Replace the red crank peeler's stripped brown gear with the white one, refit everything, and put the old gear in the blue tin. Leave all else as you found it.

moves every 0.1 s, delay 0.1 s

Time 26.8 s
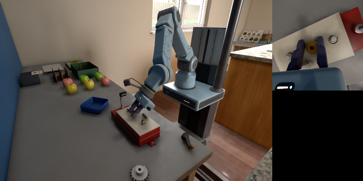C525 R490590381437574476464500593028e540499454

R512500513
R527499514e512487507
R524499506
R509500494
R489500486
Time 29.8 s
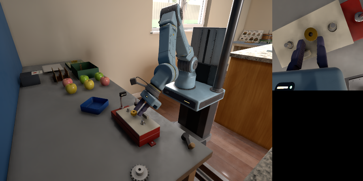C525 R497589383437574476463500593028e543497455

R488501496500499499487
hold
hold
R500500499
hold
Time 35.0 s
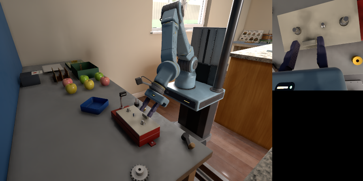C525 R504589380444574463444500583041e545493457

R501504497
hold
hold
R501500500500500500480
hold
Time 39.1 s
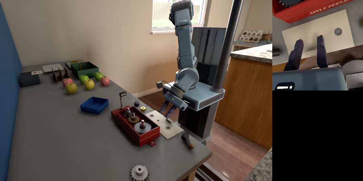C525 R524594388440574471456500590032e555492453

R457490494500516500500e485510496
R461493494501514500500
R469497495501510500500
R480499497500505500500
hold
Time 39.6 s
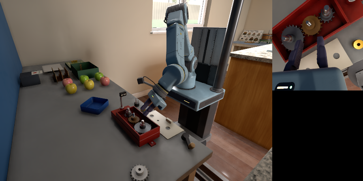C525 R503589385435575488481500598032e548496451

R499499499
hold
R500500500
R496500500
R489500498
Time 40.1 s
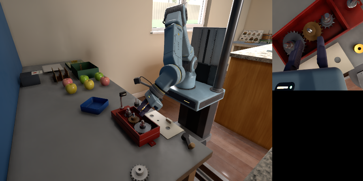C525 R501589385434575488482500598032e547497450

R484504497500501500500
R482510496
R487514497
R494512497
R500507497
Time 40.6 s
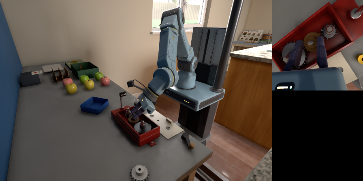C525 R494593383434575489483500599032e543501448

R501503497
R500501498
R500500499
hold
R501500499500500500480
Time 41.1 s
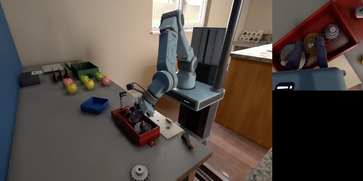C525 R493595382434575489483500599032e543503447

hold
R500500499
hold
hold
hold
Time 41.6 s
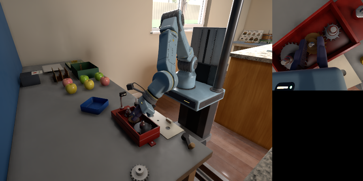C525 R494595382434575489483500599023e543503447

hold
hold
R500493500
R500484500
R500471500499499500500
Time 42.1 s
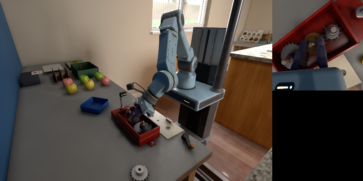C525 R494594382434575489483500599022e543502447

R499462501
R493456505500497500500e501481524
R485455511501495500500
R474460519500494500500
R468468523500493500500
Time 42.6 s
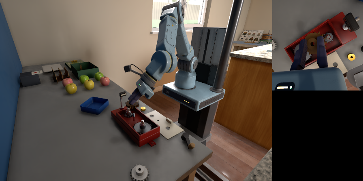C525 R490574384435574486479500598022e545493458

R461478527500492500500
R459485529500492500500
R457493531500492500500
R458499530499492500500
R458507530500492501500e475507527
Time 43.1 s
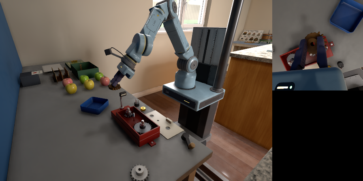C525 R470563399438575477465500594022e538488475

R459513529500492501500
R461522528500492500500
R465528526500492500500
R471537521500493500500
R477542516500494500500
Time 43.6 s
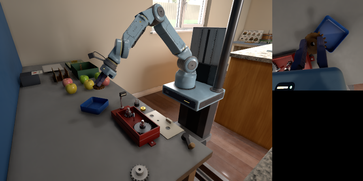C525 R449571414441574468451500587022e524495487

R486539509500495500500
R494530504500496500500
R499517501
hold
hold
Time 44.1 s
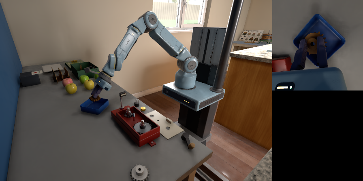C525 R443589419445574463444500583022e516503487

R500500500
R500502500
R501510503e500502496
R502519505e499504492
R502525504e494509495
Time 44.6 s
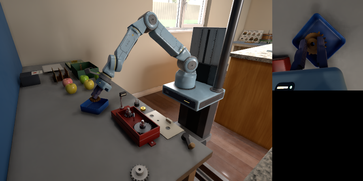C525 R443590419444574463444500583022e516503486

R501525502
R500520502
R500512501
hold
R500501500
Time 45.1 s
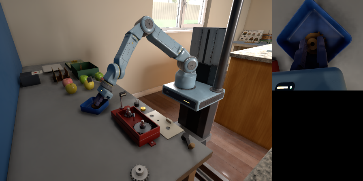C525 R443601421445575463444500583022e511509486

hold
hold
R500501500500500500510
hold
hold
hold
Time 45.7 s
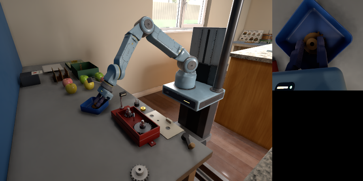C525 R443602421444574463444500583033e510509487

R500494500
R499484500
R502473497500499500500
R506468491500498500500e517482497
R510467486e509487509
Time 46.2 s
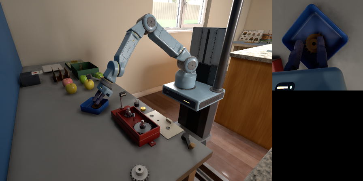C525 R443596420445574463444500583033e515505484

R514469481500499500500
R520469469500498500500
R525473462500497500500
R527479459500497500500
R529484457500497500500
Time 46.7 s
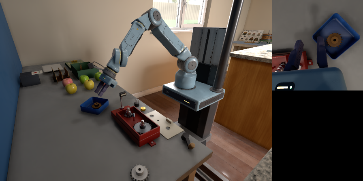C525 R452579407446574460441500581033e521499484

R529489455500497500500
R529494456500498500500
R529497455500498500500
R530500455500497500500
R530503456500497500500e505512473
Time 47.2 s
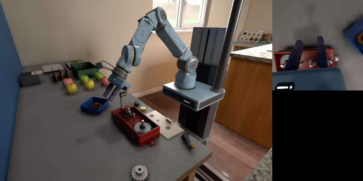C525 R468573383448574458437500578033e526499470

R530507456500497500500e504515471
R528509456500497500500e507516469
R529512455500497500500
R528515457500497500500
R528519458499497500500
